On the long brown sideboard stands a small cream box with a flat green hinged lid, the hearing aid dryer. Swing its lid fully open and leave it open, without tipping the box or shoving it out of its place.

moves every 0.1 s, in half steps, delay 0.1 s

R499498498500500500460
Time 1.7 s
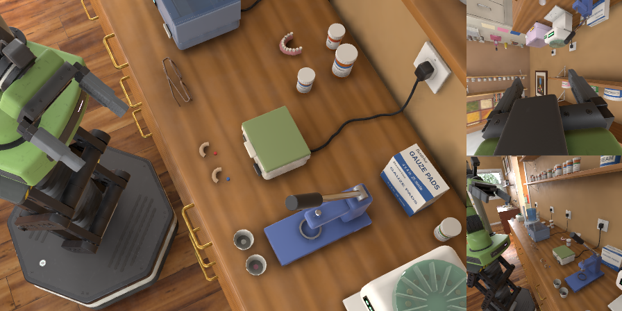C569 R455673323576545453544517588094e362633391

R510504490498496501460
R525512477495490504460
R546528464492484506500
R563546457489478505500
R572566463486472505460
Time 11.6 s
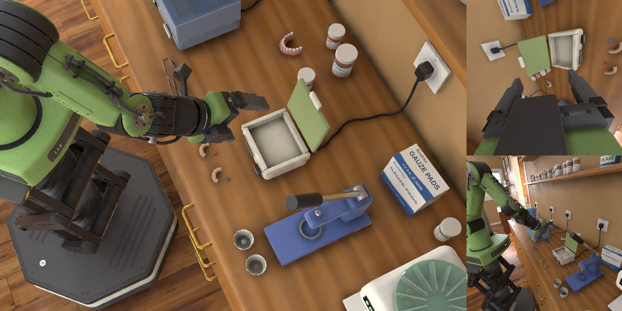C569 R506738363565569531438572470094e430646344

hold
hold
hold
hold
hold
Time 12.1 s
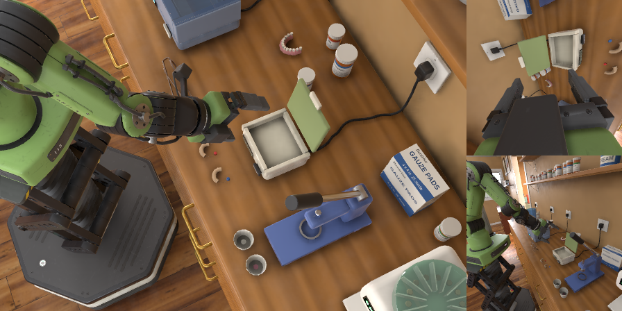C569 R506738363565569531438572470094e430646344

done
